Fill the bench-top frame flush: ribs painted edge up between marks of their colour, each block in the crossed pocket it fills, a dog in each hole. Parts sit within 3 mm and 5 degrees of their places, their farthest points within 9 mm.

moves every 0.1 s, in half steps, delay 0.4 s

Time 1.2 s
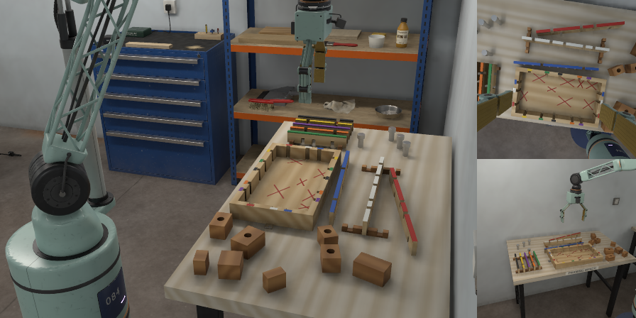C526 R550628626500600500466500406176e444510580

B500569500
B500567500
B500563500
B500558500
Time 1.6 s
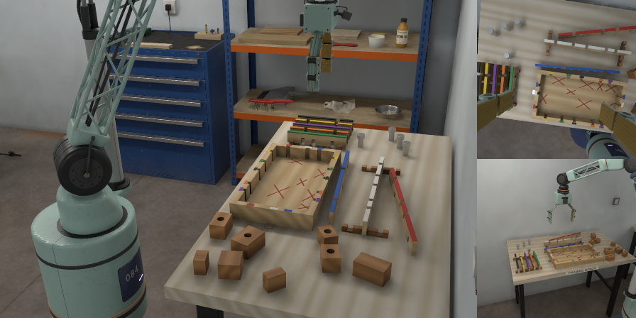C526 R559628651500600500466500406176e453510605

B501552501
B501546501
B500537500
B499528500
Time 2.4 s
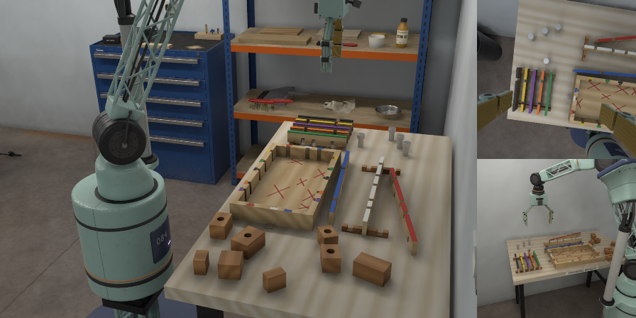C526 R574629694500600500466500406176e469510649

B500500521
B500501531
B500501540
B500500548
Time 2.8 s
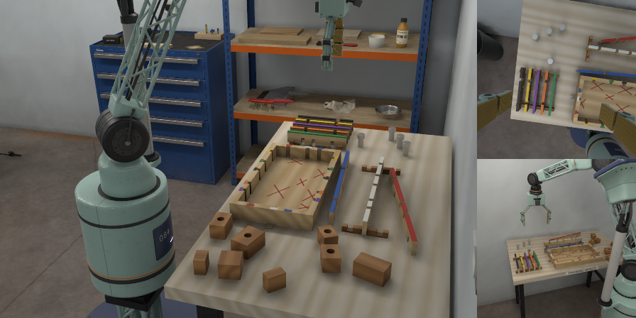C526 R575628698500600500467500406176e471510654

B500500555
B500500562
B500500569
B500500574
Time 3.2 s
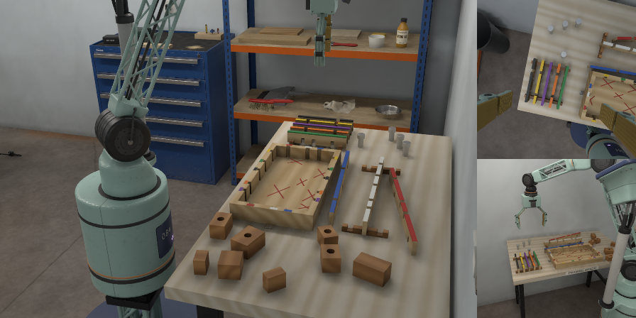C526 R568629714500600500476500403176e468510659

B500500579
B500500582
B500500585
B500500587
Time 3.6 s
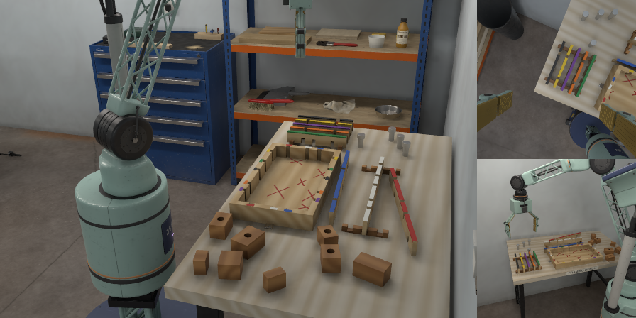C526 R549628743500600499494499400176e462510671

B500500587
B500500586
B500500584
B500500582
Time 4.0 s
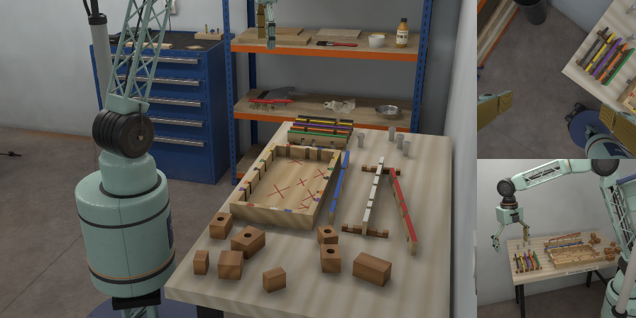C526 R519628776501600499517499401176e451510685

B500500578
B500500574
B500500568
B500500561
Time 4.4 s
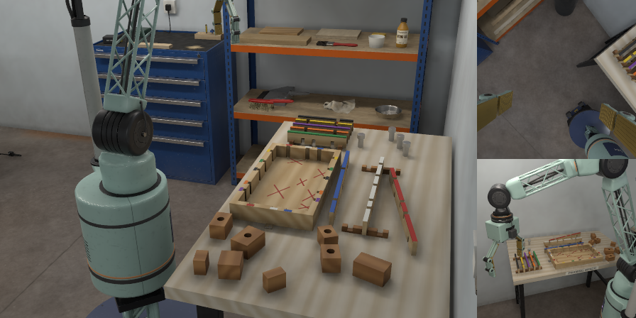C526 R479628800501600499541499409176e436510696

B500500554
B500500547
B500500538
B500500529
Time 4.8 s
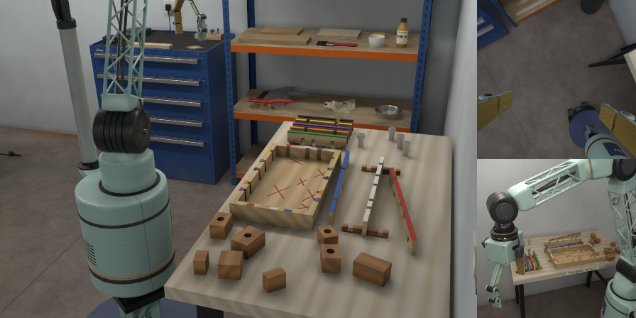C526 R442628813501600499559499419176e420510702

B500500520
B500500511
hold
hold
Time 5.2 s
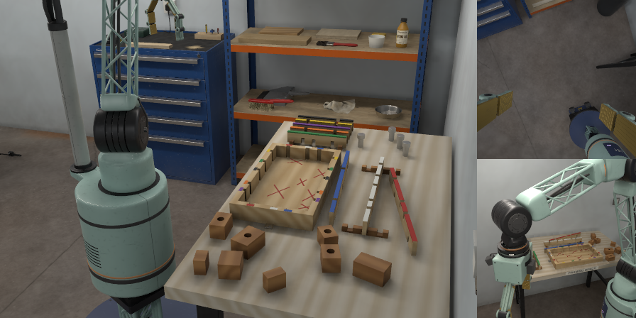C526 R419628817501600500568499427176e410510705

hold
hold
R502500499500500500460
R518502496500500500460
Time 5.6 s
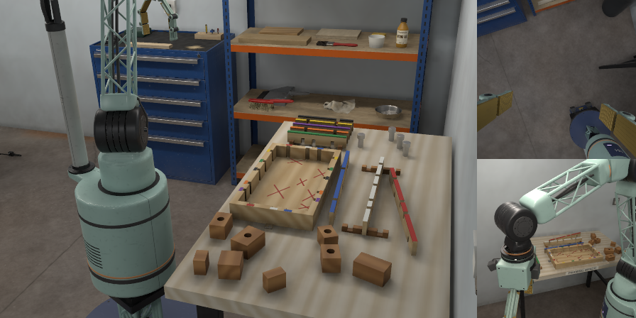C526 R414628818501600500570500429176e407510705

R538506493500500500460
R570510488500498500500
R593514482500498500460
R617518478500496500460
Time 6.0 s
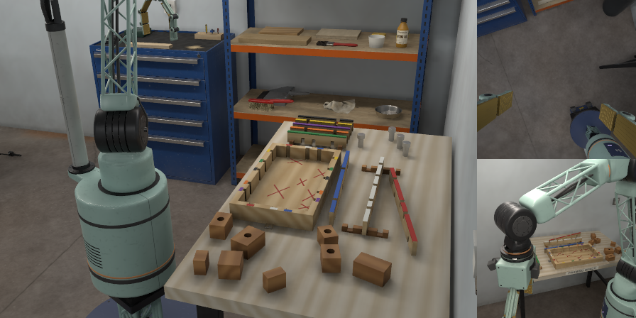C526 R414629818500600500570500429176e408510705

R630520473500496500460
R637520467499496498460
R637520462501496496460
R633520457501496496460
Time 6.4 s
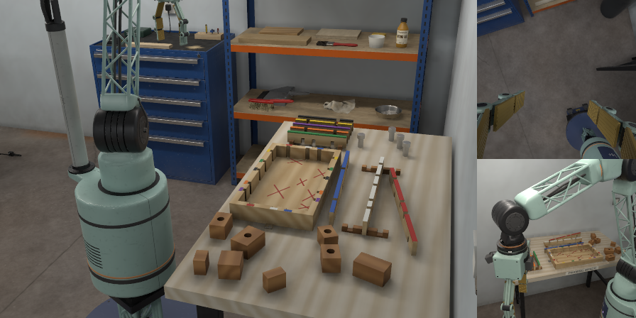C526 R429631815500600500571500430136e413510704

R631522450499496496460
R628520442499494496460
R626520436498494494460
R621520430498494494473
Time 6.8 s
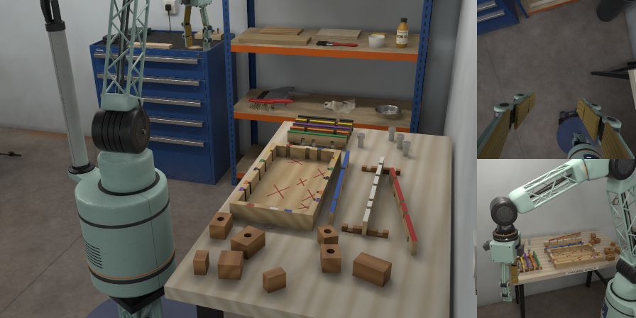C526 R457635808498600501574502432087e424510702

R618522425498494494500
R613522418501494496500
R611522412499494496500
R606520405498494494500
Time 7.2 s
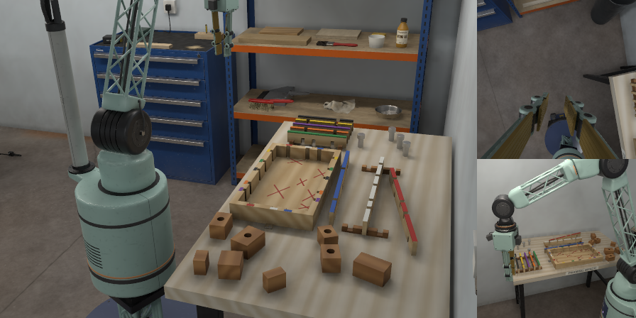C526 R483639795498600500576502435030e434510698

R602520405498492494500
R596520398496492495500
R595522396497494497500
R589524392497494497500
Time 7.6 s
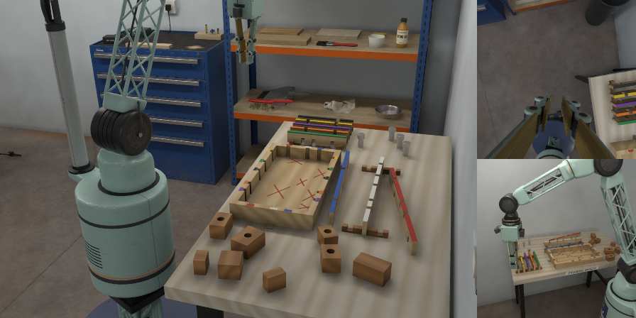C526 R506644778498600501579502439024e444509691

R588522388496492495500
R583522388496492495500
R583522386496492495500
R580522383497494497500
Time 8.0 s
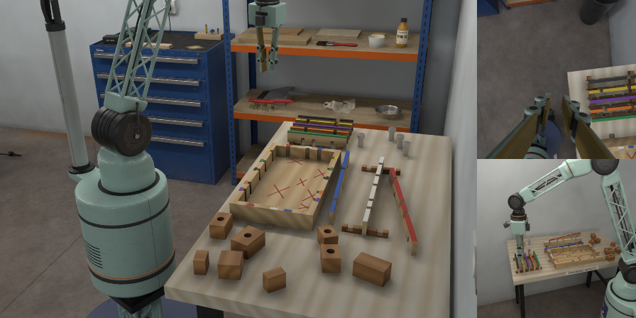C526 R526648757498600501582502443024e452509683

R578522384497494497500
R577524382497494497500
R574524380495492498500
R572522379494492496500
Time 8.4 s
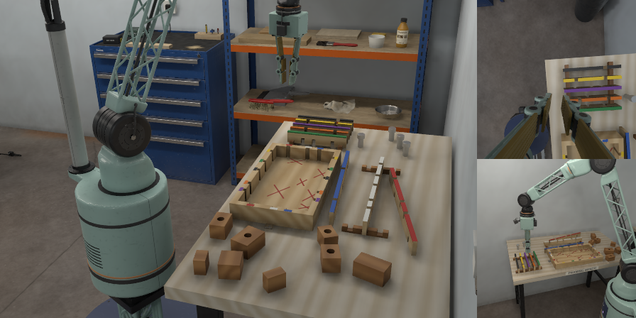C526 R543653734499600502585502448024e459509675

R571522377494494496500
R569522376497494497500
R567522377497494497500
R564522376495494498500
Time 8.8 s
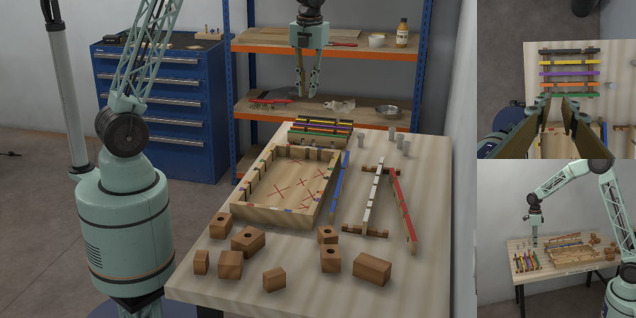C526 R558657709498600502588502452024e468510666

R562520374495494498500
R559524373495494498500
R553522369497494497500
R546522367496494495500
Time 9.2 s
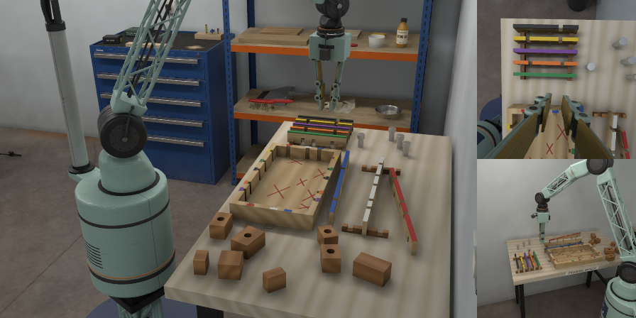C526 R572662684499600502590502456024e476513656

R541522365495494498500
R533520365495494498500
R528520363
R521522361495496498500
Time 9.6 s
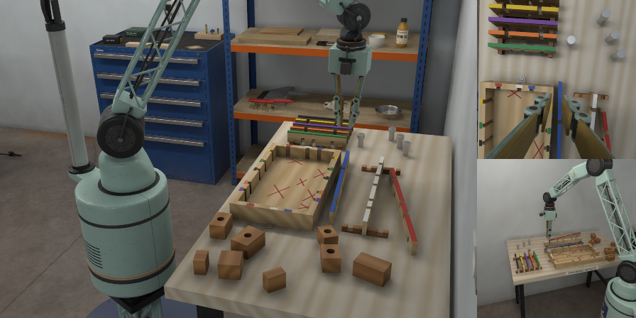C526 R583666658499600502592502460024e485516646

R519522362495496498500
R517528369495496498500
R516536382
R511552416
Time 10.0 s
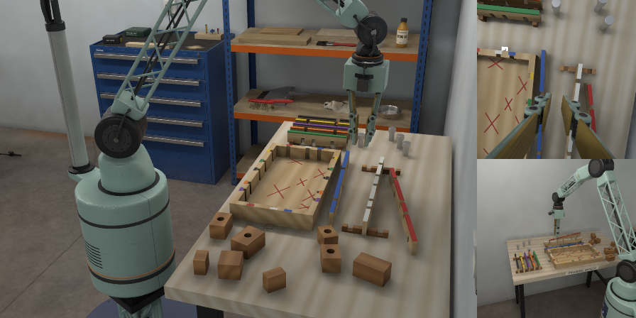C526 R589670629499600502593502463024e492519633

R505558449
R503552480
R502536493
R500516500
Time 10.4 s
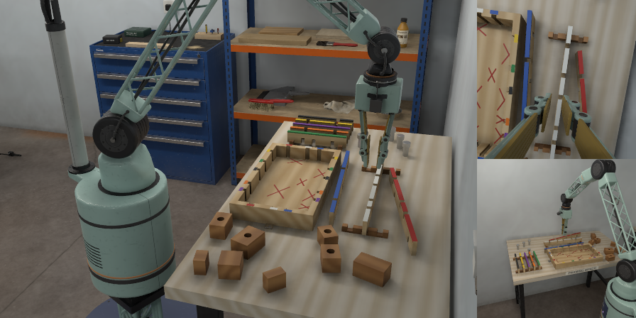C526 R593677604500600502594501465024e497524620

hold
hold
hold
hold
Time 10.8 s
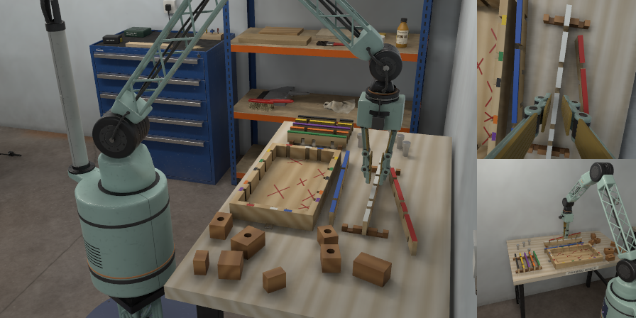C526 R593686599500600501594500465024e502528616

R500512500
R499526498
R499536498
R498536501
R498528501
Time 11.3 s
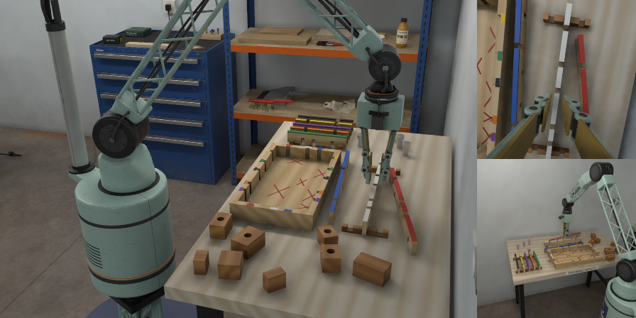C526 R593686599500600500594500465024e502528616

R500520500
R500508500
hold
R500500500
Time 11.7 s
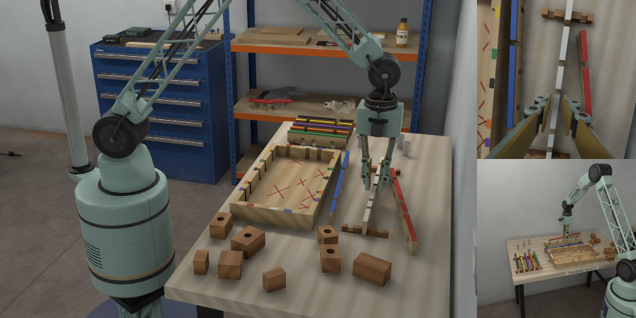C526 R593692599500600500594500465024e505530616

hold
R500500500500500500476
R500502500
hold
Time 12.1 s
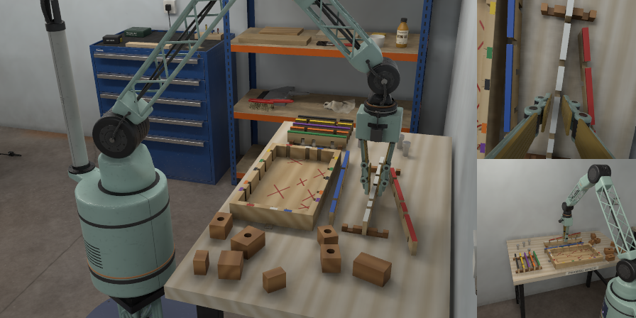C526 R593695599500600500594500465024e506531615

hold
hold
hold
R500498500
R500482500
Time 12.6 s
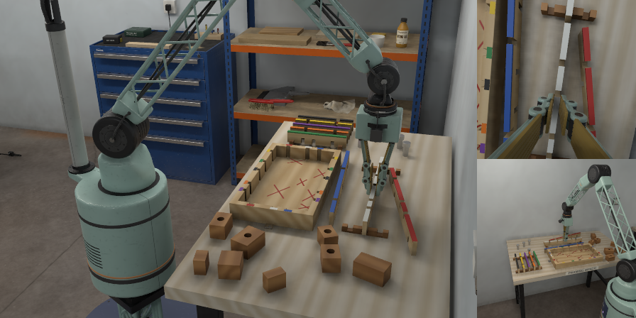C526 R593695599500600500594500465012e506531615

R500460500
R492432503
R479420507
R445424519
